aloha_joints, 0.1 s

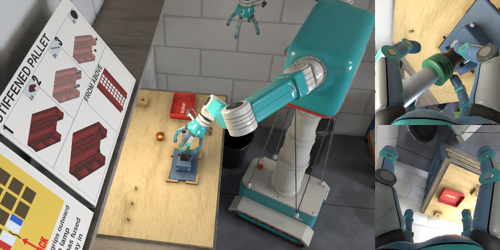R joints 93 34 -62 100 100 -101 -3, 391 -47 360, 0 0 -100, 0 100 0, 126, tips 0 -73 123, 72 0 123, 0 72 123, -72 0 123. L joints 58 90 -92 126 -146 75 -7, 375 522 144, 34 54 -77, 32 -84 -44, 65, tips 0 39 123, 39 0 123, 0 -39 123, -39 0 123. Torso joints 531. Base. Camera -128 1388 1388, 33 -58 -74, -87 -49 0
[1.007, 1.571, -1.607, 2.191, -2.546, 1.314, -0.115, 0.51, 0.000, 0.039, 0.123, 0.039, 0.000, 0.123, 0.000, -0.039, 0.123, -0.039, 0.000, 0.123, 1.631, 0.588, -1.083, 1.749, 1.744, -1.755, -0.051, 1.00, 0.000, -0.073, 0.123, 0.072, 0.000, 0.123, 0.000, 0.072, 0.123, -0.072, 0.000, 0.123, 0.531, 0.000, 0.000, 0.000]

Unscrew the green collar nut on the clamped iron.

[0.955, 1.685, -1.636, 2.239, -2.731, 1.072, -0.305, 0.42, 0.000, 0.031, 0.122, 0.027, 0.000, 0.121, 0.000, -0.028, 0.122, -0.027, 0.000, 0.121, 1.630, 0.588, -1.084, 1.746, 1.743, -1.754, -0.054, 1.00, 0.000, -0.073, 0.123, 0.072, 0.000, 0.123, 0.000, 0.072, 0.123, -0.072, 0.000, 0.123, 0.531, 0.000, 0.000, 0.000]
